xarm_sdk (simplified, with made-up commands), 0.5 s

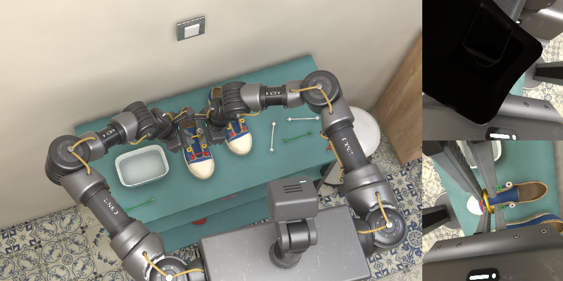R 532 70 934, 3 30 -95, 100 3 4, 10. L 528 112 965, 4 -50 -86, -100 -3 -3, 10. Base. Camera -175 261 2674, 37 -11 -92, -23 -97 3
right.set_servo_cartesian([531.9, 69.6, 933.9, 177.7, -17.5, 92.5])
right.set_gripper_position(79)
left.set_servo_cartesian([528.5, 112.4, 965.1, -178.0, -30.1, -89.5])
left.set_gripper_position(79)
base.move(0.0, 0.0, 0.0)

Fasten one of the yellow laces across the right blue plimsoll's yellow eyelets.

right.set_servo_cartesian([530.1, 54.1, 898.9, 172.2, -27.2, 95.2])
right.set_gripper_position(3)
left.set_servo_cartesian([525.2, 122.7, 901.1, -169.9, -29.8, -93.6])
left.set_gripper_position(0)
